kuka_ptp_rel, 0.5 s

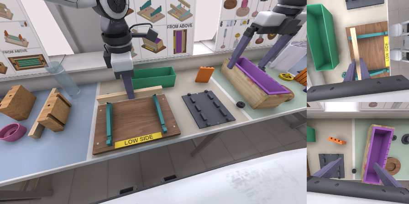R joints 137 65 -125 80 -74 101 18, 448 -481 143, 0 0 -100, -13 -99 0, 128. L joints 131 5 -122 87 135 -71 152, 439 2 91, 0 -1 -100, -100 0 0, 15. Torso joints 235. Base. Head -13 50. Camera 145 -17 379, 63 -14 -77, -22 -97 0

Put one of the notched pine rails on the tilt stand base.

L: PTP_REL {A1 -0.41, A2 -0.15, A3 -0.45, A4 0.50, A5 -0.49, A6 0.76, A7 0.57}
L: GRIP(0.4)
